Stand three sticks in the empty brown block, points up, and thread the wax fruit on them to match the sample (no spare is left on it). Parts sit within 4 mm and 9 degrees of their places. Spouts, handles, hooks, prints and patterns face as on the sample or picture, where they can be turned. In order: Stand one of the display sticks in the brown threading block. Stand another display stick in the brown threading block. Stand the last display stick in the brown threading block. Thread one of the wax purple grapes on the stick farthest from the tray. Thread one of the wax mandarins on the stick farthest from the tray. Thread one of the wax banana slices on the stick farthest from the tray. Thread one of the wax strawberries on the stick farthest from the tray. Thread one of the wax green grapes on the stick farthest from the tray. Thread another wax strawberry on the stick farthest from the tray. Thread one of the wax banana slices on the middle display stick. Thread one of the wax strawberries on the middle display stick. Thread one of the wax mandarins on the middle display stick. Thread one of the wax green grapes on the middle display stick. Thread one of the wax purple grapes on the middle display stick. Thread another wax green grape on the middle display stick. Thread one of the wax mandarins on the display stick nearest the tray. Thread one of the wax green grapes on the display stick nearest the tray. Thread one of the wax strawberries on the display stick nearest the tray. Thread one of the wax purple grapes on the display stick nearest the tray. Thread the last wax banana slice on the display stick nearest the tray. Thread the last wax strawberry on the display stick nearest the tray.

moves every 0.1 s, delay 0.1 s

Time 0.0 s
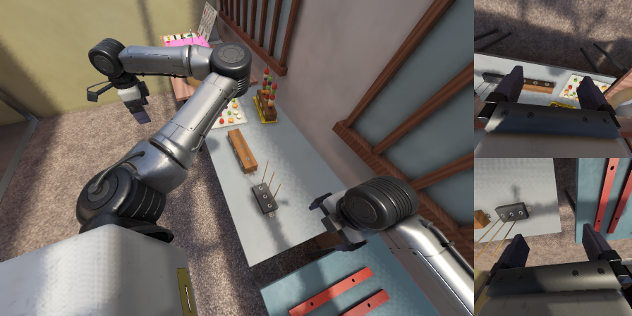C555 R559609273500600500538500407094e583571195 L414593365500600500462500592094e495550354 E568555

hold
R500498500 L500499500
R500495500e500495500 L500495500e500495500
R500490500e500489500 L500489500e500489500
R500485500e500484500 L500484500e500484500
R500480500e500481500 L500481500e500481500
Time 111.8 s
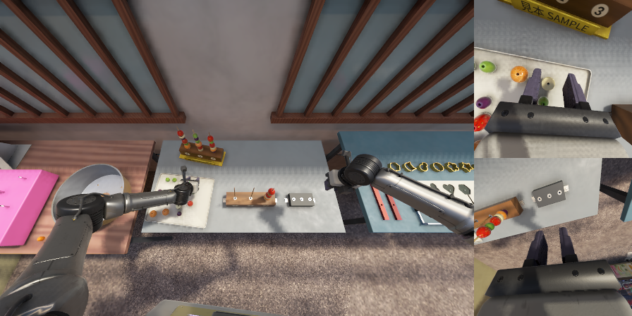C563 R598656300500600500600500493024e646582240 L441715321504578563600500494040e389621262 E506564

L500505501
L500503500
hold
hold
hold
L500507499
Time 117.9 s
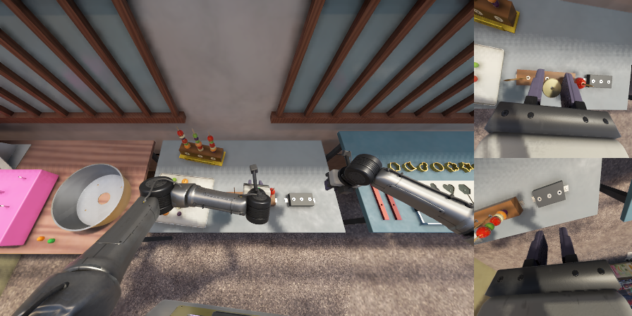C563 R598656300500600500600500493024e646582240 L521659301503578563600500494031e439629280 E506564

L500509500
L500518499
L500527500
L500537500
L501545499
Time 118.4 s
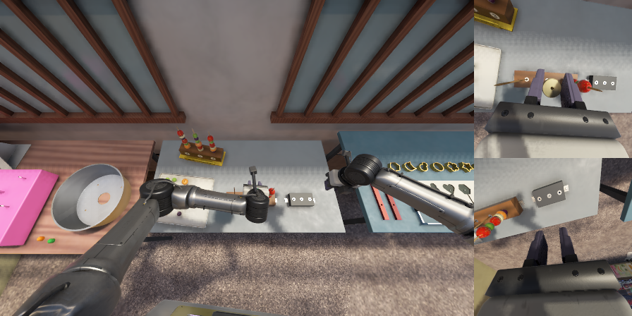C563 R598656300500600500600500493024e646582240 L521667302503578563600500494031e438631278 E506564

L501549498
L501550498
L500549499
L500548500
L500547499
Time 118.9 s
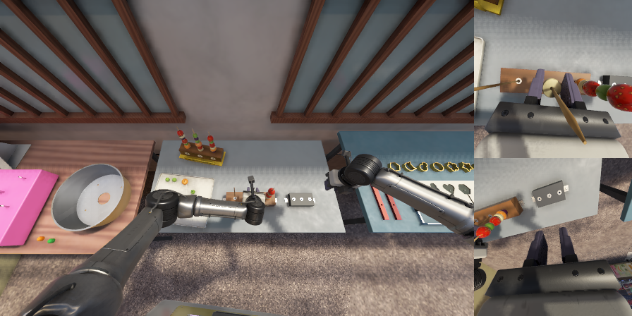C563 R598656300500600500600500493024e646582240 L522693302503578563600500494031e441638271 E506564

L501543499
L500532499
L500519499
L500508500
L500502500
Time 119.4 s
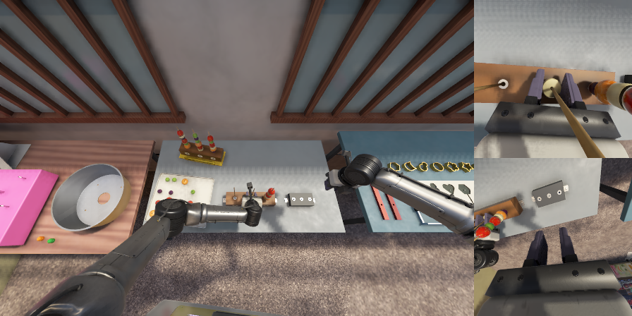C563 R598656300500600500600500493024e646582240 L522713302504578563600500494031e446642264 E506564

hold
hold
hold
hold
L500500500500500500511
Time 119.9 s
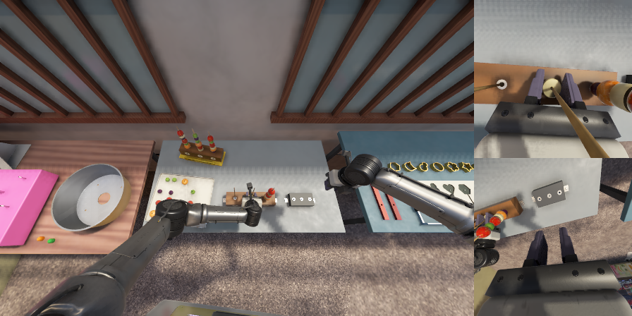C563 R598656300500600500600500493024e646582240 L522714302504578563600500494031e447643264 E506564

hold
hold
hold
hold
hold
hold
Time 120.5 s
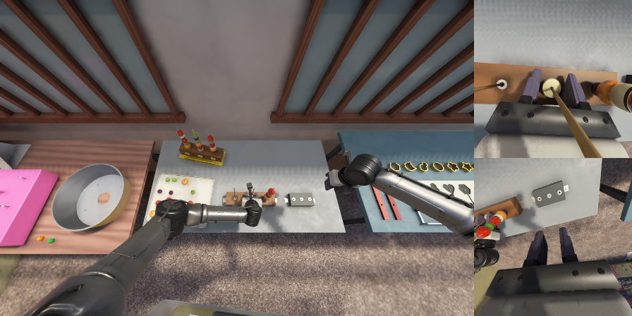C563 R598656300500600500600500493024e646582240 L522714302504578563600500494042e447643264 E506564

hold
L500499495
L499498487
L497498476
L494497465
L485496466
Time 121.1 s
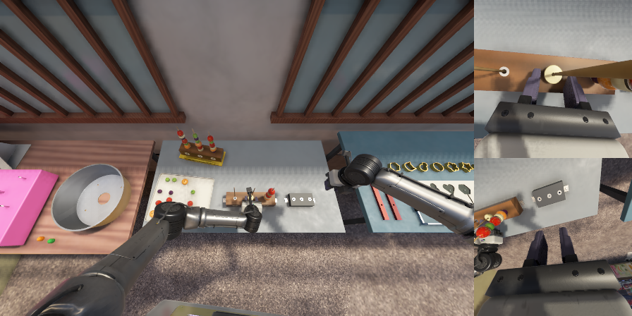C563 R598656300500600500600500493024e646582240 L521713294504578563600500494042e445644262 E506564

L473498475
L460499488e463497500
L452500495
L448501501
L448502503
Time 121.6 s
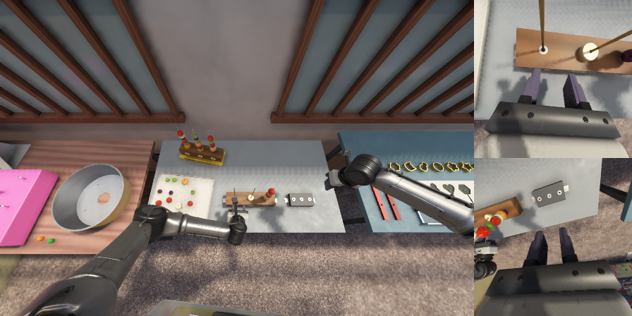C563 R598656300500600500600500493024e646582240 L502712284504578563600500494042e428644259 E506564

L448501505
L448501507
L448501509
L449501510
L449501511e464478498
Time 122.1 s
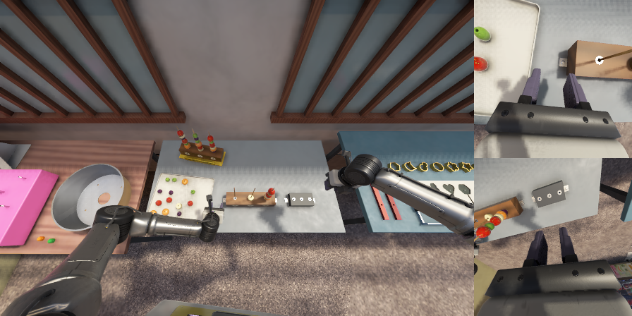C563 R598656300500600500600500493024e646582240 L474712286504578563600500494042e404636257 E506564

L449501512e466477498
L449501513
L450502512
L455502511
L463504509
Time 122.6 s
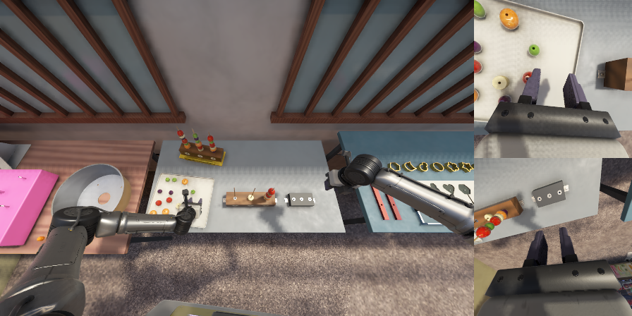C563 R598656300500600500600500493024e646582240 L446713292504578563600500494042e385624254 E506564

L475506506
L487508502
L495507501
L499506501
L500503500
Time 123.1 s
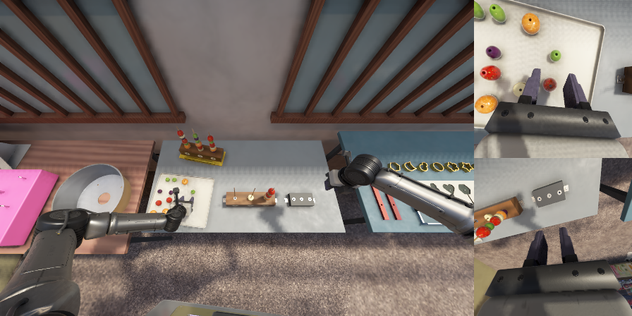C563 R598656300500600500600500493024e646582240 L436716294504578563600500494042e380621251 E506564

hold
hold
hold
L500507500
L500514500
L502520499
